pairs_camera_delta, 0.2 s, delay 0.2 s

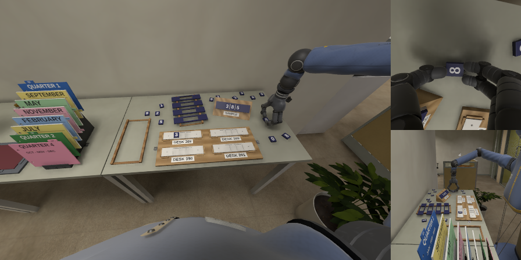R 448 -64 820, 0 65 76, 18 75 -64, 29, tips 0 -28 159, 15 23 160, -15 23 160. Base. Head 1 50. Camera 606, -1 -64 -76

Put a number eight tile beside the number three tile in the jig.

position x=-52 y=-26 z=-50 rotation rx=+0.1 ry=+0.4 rz=+0.6 grip=-15 thumb thumb_x=+0 thumb_y=+6 thumb_z=-3 index index_x=+0 index_y=-6 index_z=-2 middle middle_x=+0 middle_y=-4 middle_z=-2 | base forward=+0 left=+0 turn_left=+0.0
